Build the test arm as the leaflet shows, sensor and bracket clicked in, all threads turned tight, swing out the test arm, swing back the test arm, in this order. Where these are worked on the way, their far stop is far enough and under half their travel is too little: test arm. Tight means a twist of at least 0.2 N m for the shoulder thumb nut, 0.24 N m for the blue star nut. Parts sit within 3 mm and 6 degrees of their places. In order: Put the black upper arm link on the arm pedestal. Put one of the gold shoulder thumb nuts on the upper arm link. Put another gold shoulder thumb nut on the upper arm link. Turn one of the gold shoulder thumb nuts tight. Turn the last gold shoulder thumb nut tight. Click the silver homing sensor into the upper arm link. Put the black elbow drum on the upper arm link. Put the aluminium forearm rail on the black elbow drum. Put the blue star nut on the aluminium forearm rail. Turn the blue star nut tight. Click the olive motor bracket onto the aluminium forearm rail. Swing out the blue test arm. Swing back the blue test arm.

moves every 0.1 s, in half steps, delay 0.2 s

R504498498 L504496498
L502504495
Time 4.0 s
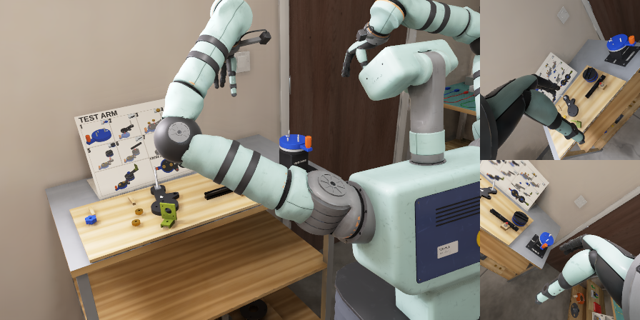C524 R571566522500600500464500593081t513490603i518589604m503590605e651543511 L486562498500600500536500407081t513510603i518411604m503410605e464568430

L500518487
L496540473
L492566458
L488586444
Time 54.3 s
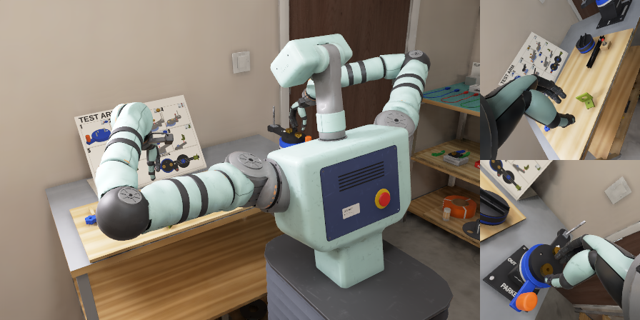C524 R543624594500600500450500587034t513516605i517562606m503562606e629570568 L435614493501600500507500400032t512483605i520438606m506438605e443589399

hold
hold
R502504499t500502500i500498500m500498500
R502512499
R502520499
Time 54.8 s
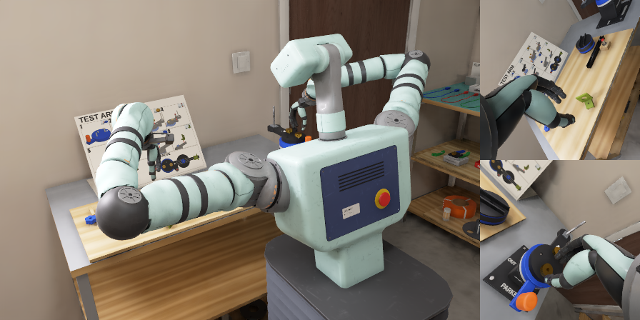C524 R543624594500600500450500587034t513516605i517562606m503562606e629570569 L435614493500600500507500400032t512483605i520438606m506438605e443589399

R503524501
R502522499
R502514499
R502504499
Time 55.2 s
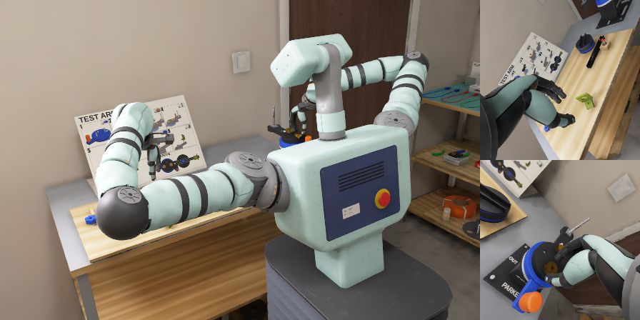C524 R543630594500600500450500587030t513518605i517560606m503560606e629572570 L435614493500600500507500400032t512483605i520438606m506438605e443589399

hold
hold
Rt500505500i500494500m500494500
hold
Rt500505500
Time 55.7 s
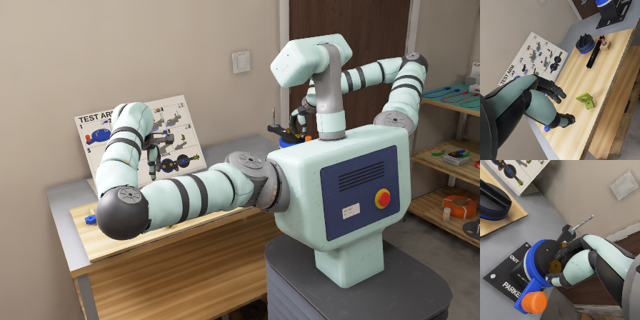C524 R543631594500600500450500587030t513518605i517560606m503560606e629572570 L435614493500600500507500400032t512483605i520438606m506438605e443589399

Rt500504499i500496499m500498499
R501498497500526500500t500509498i500493498m500498499
R502498499500572500500t501513496i500491497m500497498
R500498500500604500500e404464520
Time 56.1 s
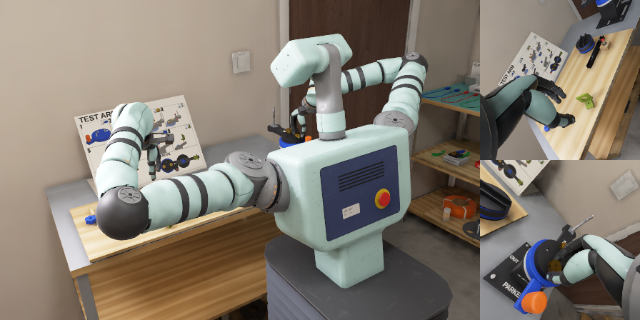C524 R543631594500600500453500588020t513522605i518555606m503554605e627572571 L435614493500600500507500400032t512483605i520438606m506438605e443589399

R500498500500614500500m500497499
R500496500502616499500i499492498
R502496499502616499500t503514496i499491497
R502498499501616497500t504514496
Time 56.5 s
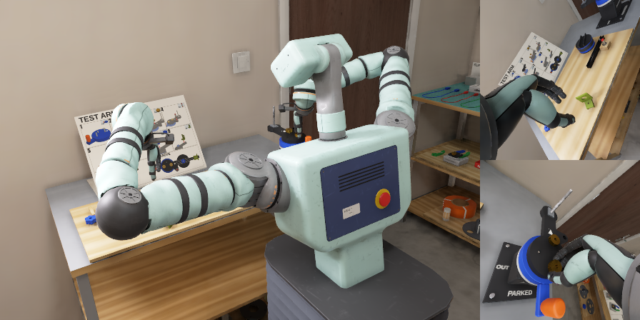C524 R543631594499600499527501596018t511523604i518554605m503553604e606565574 L435614493500600500507500400032t512483605i520438606m506438605e442589399

R502498499499616498500t504513497i499492498
R503498501500614500500t504511497
R503498501500614500500i500493498
R503498501500616500500t504509498i500494498m501499500
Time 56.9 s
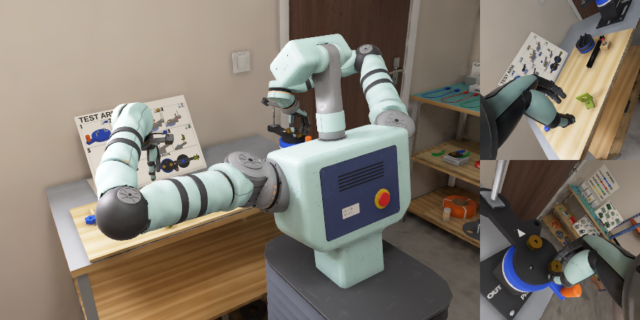C524 R543631594500600500595500531018t511523604i517554605m503553604e590566576 L435614493500600500507500400032t512483605i520438606m506438605e443589399

R503498501500616500500t504508499
R503498501500614500500t504507499i499495499
R504498500500614500500t504506499
R504498500500616500500t503505499i500495499
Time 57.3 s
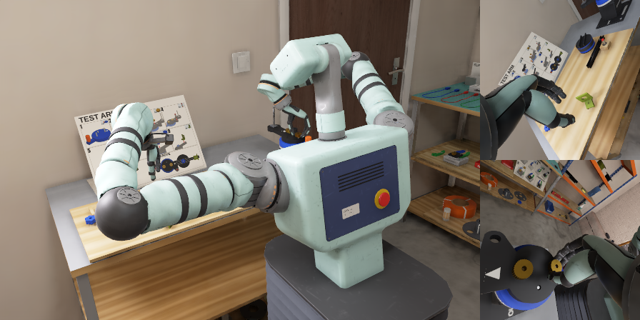C524 R543631594500600500585500447019t512524604i518555605m504554605e588574579 L435614493500600500507500400032t512483605i520438606m506438605e443589399

R504500500498616501500t502503499i500496499m500499500e558566522
R506500499498616501500
R506500499501616502500t501502500i500497499
R505498502501616502500e590570499
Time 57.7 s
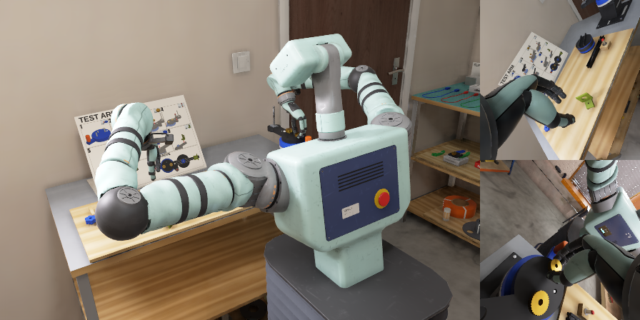C524 R543631594501600500525500403019t513523604i518555606m504554605e601588584 L435614493501600500507500400032t512483605i520438606m506438605e443589399

R504498500499616503500t502505499i500496499
R504498500497592503500
R503496501497544503500t501504499i499497499
R503496501499512503500
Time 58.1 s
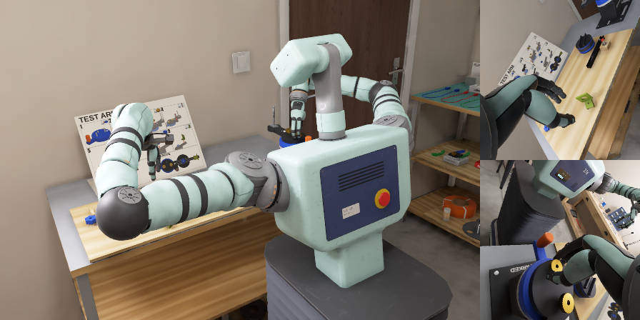C524 R543631594501600501444501417020t514523605i518555605m504555606e619599582 L435614493501600500507500400032t512483605i520438606m506438605e443589399

Rt501504499i499496499m500496498
R500498500t501505499i500495499
Rt500507499i500494499m500495498
R503498501500498500500t500503499i500497499m500498499
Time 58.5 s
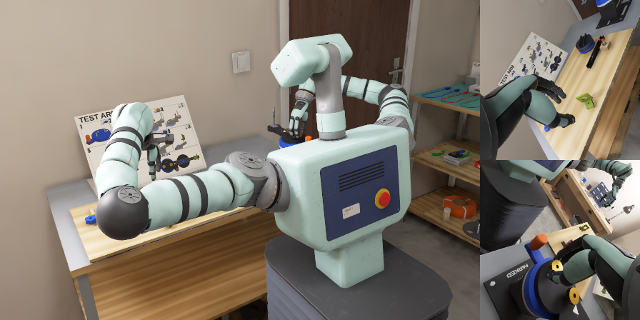C524 R543631594500600500435500424019t515523604i518555605m504555605e620599581 L435614493501600500507500400032t512483605i520438606m506438605e443589399

R503498501500494500500t499500500i500501500m500501501
R503498501500470500500t500499500i500501500
R503498501500430500500t500498500i500502500m500502500 L502496499
R500498500500402500500t500497500i499502500m500502500
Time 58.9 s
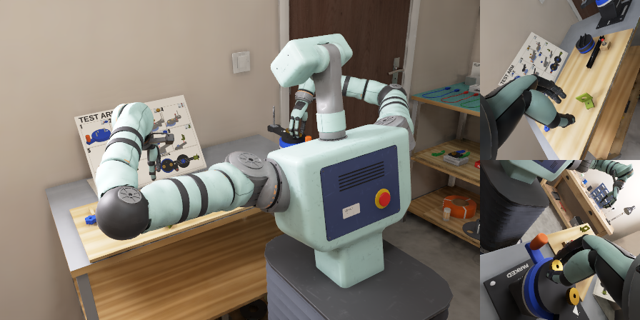C524 R543631594500600500439500420020t514523604i518556605m503556606e617599582 L435614493500600500507500400032t512483605i520438606m506438605e443589399

R499496498500394500500t500496500i499502500m500503500
R501496497502394499500i500503500m500503500
R501496497503394501500m500503500
R501494497502394499500t499499500m500502499
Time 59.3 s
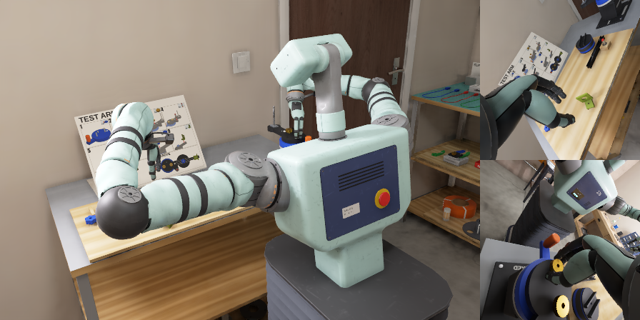C524 R543632594500600499507499400027t514520604i517559606m503559606e601589584 L435614493500600500507500400032t512483605i520438606m506438605e443589399

R503496497502394499500
R504496498502392499500
R502496499502392499500t499499500
R502496499502394499500
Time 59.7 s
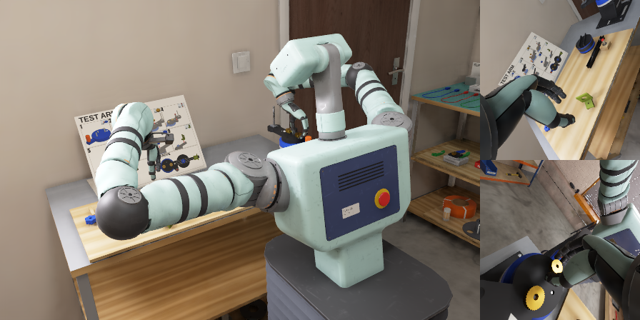C524 R543632594499600500577500436030t514519604i518561606m503561605e589575580 L435614493500600500507500400032t512483605i520438606m506438605e443589399

R504498498502394499500m500499500
R504498498500394500500
R504496500500394500500
R502496499500394500500
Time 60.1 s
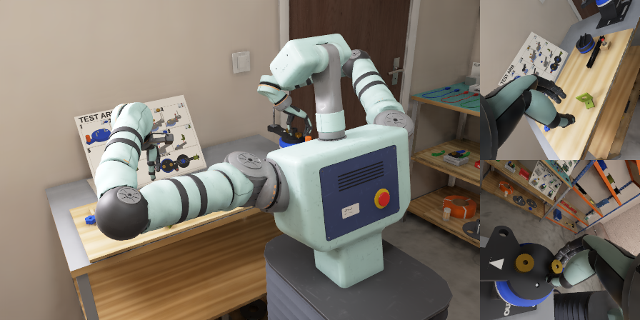C524 R543631594500600500598500522030t513518604i518561606m503561605e589566575 L435614493501600500507500400032t512483605i520438606m506438605e443589399

R502498499500396500500e558494498
R504498498500396500500
R504498498501396502500
R504498498501396502500
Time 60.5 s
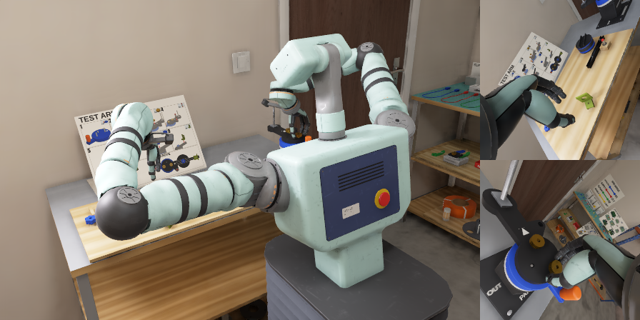C524 R543631594501600500559500580030t513518604i518561606m503560605e602563574 L435614493501600500507500400032t512483605i520438606m506438605e443589399

R504498498498396501500
R502496499498396501500
R503496501499396503500
R504498500499396503500
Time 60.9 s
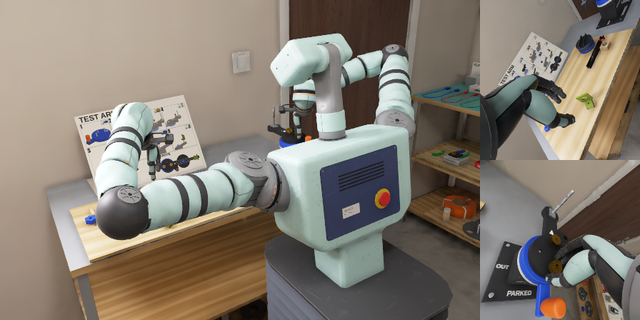C524 R543631594501600500483500599030t513518604i518561606m503560605e622568571 L435614493501600500507500400032t512483605i520438606m506438605e443589399

R504498500498396501500
R503496503499420503500
R502496504497462503500
hold
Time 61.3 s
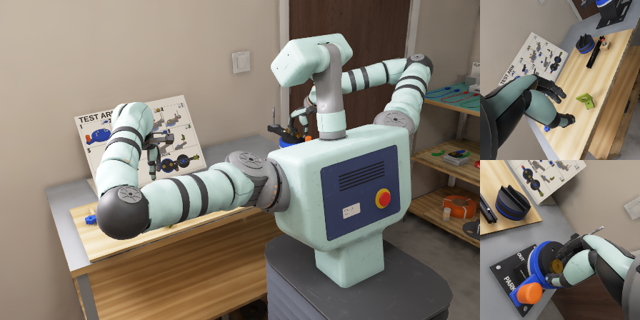C524 R543631594501600501419501558030t513518604i518561606m503560605e634574568 L435614493500600500507500400032t512483605i520438606m506438605e443589399

hold
hold
Rt500505500i500494500m500495500
hold
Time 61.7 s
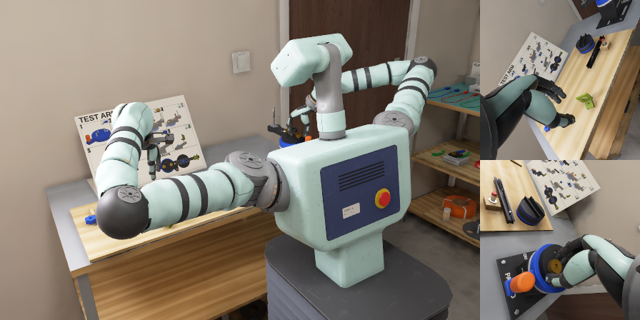C524 R543631594500600500414500550030t513518604i518561606m503560605e635575568 L435614493501600500507500400032t512483605i520438606m506438605e443589399

Rt500505500m500495500
Rt500502499i500497499m500500499
Rt500506498i500495498m500500499
Rt500507498i500495498
R503496497500524500500t500508499i500494499m500498500
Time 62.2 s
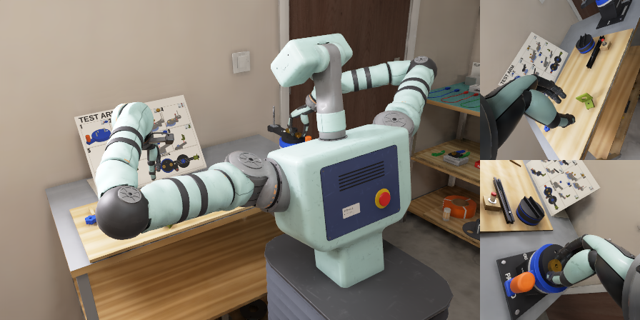C524 R543631594500600500414501550021t513522604i518556605m503556604e635575568 L435614493500600500507500400032t512483605i520438606m506438605e443589399

R501496497500568500500
R499496498502596499500t501507498i499493498e450472516
R499496498502606499500t503508498i499492498
R499496498502608499500t504509497m500498499
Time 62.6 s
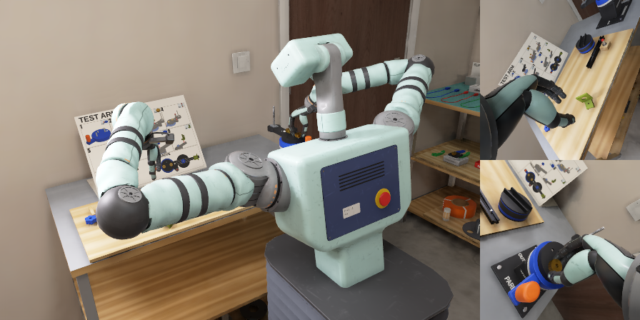C524 R543631594500600499451501587019t511524604i518555605m503554604e630572569 L435614493500600500507500400032t512483605i520438606m506438605e443589399

R499496498502608499500t504511497i499491497
R500496500502608499500t504512496e394466513
R500496500502608499500t504514496i499490497m500497499
R502496499501608497500
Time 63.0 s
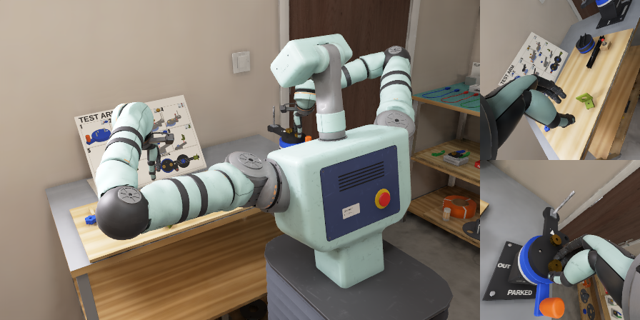C524 R543632594499600499520501598018t511523604i518554605m503554604e610565573 L435614493500600500507500400032t512483605i520438606m506438605e442589399

R502496499501606497500m500498500
R502496499500606500500
R502496499500608500500
R502498499499608498500
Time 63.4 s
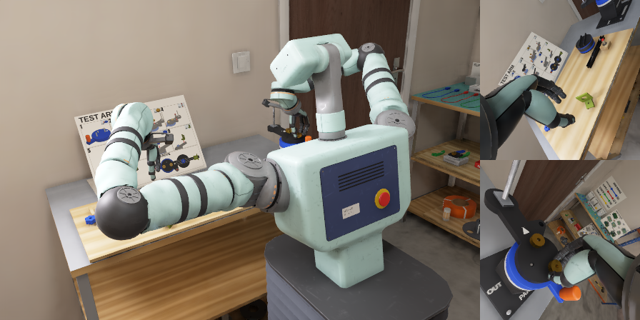C524 R543631594499600500590501544018t511524604i517555605m503553604e593564575 L435614493500600500507500400032t512483605i520438606m506438605e443589399

R502498499500608500500t505512497i500491498
R504498498500608500500t505511497i500492498
R504498500500606500500t505510498
R504498500498606501500t504509498i499492498m500499500e519556527
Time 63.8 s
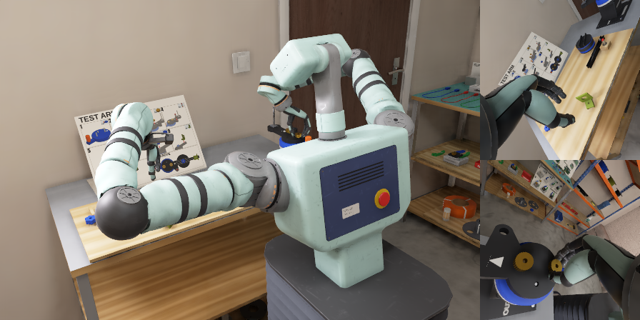C524 R543631594500600500596500474018t512524604i518555606m503553605e587570577 L435614493501600500507500400032t512483605i520438606m506438605e443589399

R504498500498608501500t504508498i499493498
R504498500498608501500t503507499i499494499
R504498500499608503500t503505499i500495499m501500500
R506498499501608502500t502504499i500496499m500501500
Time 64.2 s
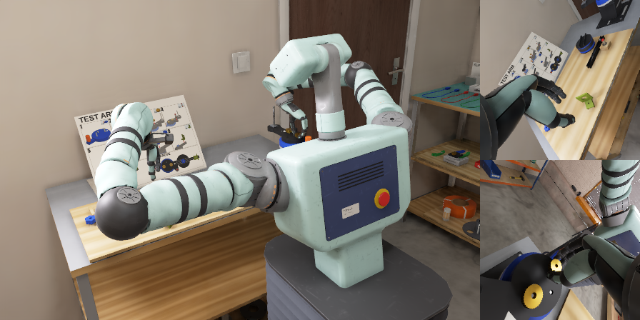C524 R543631594500600501539500408019t513524604i517556606m503553605e594583583 L435614493501600500507500400032t512483605i520438606m506438605e443589399

R506498499498608501500t501503499
R504498498499608503500t501502500i500497499
R504498498499608503500t501504499i500496499
R504496498497586503500t502507499i499495499m500499500
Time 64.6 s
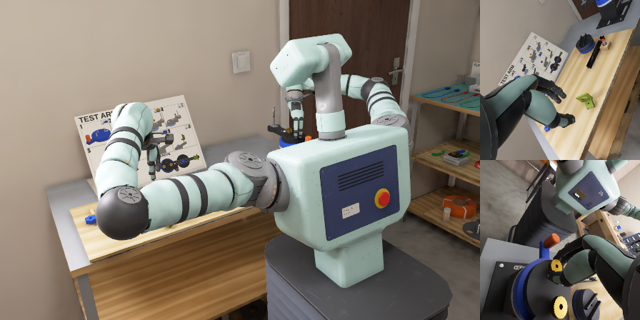C524 R543632594501600501469502405020t513523604i518555606m503555605e611596584 L435614493501600500507500400032t512483605i520438606m506438605e443589399

R502496499497542503500t502508498
Rt501508498i499494498m501497499
Rt501506499i500495499
Rt500504499m500497499
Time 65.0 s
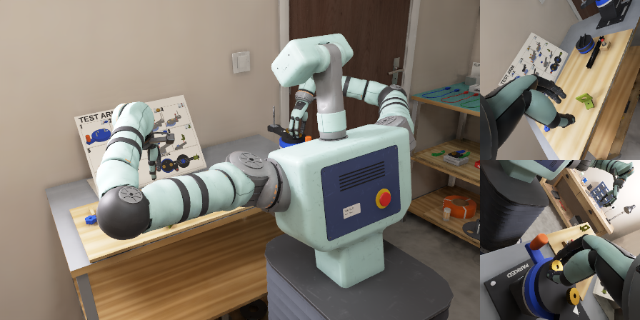C524 R543631594500600500435500424019t514524604i517555606m503555605e620600582 L435614493500600500507500400032t512483605i520438606m506438605e443589399

R502498499501498502500t500502500i500498500m500499500
R502498499500494500500t500501500i499500500m499500500
R502498499500468500500t500499500i499501500m500501500
R502498499500430500500t500499500i500502500m500502500
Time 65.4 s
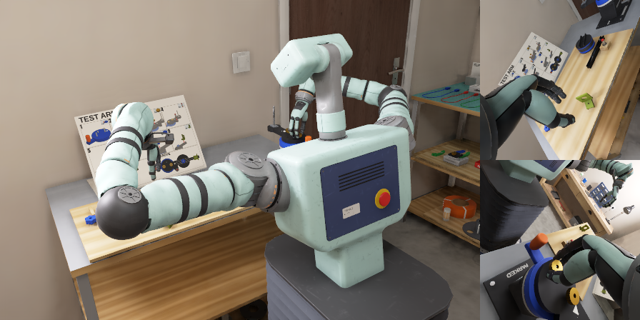C524 R543631594500600500439500420020t514523605i518556606m503555605e619600582 L435614493500600500507500400032t512483605i520438606m506438605e443589399

R500498500500404500500t500498500i500502500m500503500
R499496498500394500500t500497500i500502500m500503500
R500496496502392499500t500497500i500503500m500503500
R501496497502394499500t499497500i500503500
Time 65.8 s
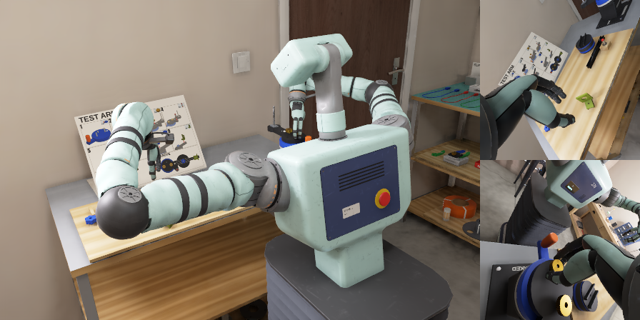C524 R543632594500600500507500400026t514521605i517558606m503559605e605593584 L435614493500600500507500400032t512483605i520438606m506438605e443589399

R501494497502394499500
R501494497502394499500i500501499
R504496498502392499500t499499500
R504498498502392499500
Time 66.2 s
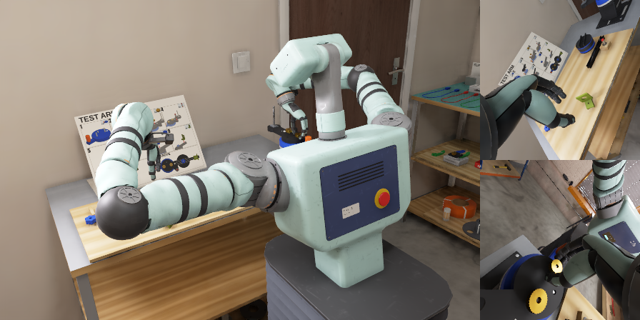C524 R543632594499600500569500428030t514518605i517561606m503560605e591578581 L435614493500600500507500400032t512483605i520438606m506438605e443589399

R504498498501394497500
R504496498499394498500
R502496499500394500500
R502496499501394502500
